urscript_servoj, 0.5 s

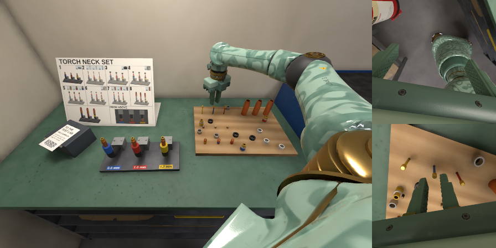R joints 97 66 -95 68 122 -100 43, 520 -534 96, -1 -1 -100, -18 -98 1, 21. L joints 144 65 -109 123 157 -121 98, 383 290 299, 0 0 -100, 0 -100 0, 110. Torso joints 276. Base. Head -40 44. Camera 155 -53 515, 55 -46 -69, -64 -77 0
servoj([1.6920, 1.1505, -1.6591, 1.1923, 2.1289, -1.7431, 0.7555]) # right
rq_move(207) # right
servoj([2.5062, 1.1312, -1.9099, 2.1402, 2.7452, -2.1071, 1.7079]) # left
rq_move(0) # left
set_torso([0.276])
set_base([0.000, 0.000, 0.0000])
set_head([-0.6979, 0.7662])

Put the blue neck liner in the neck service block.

servoj([1.6781, 1.1498, -1.6584, 1.1904, 2.1207, -1.7260, 0.7468]) # right
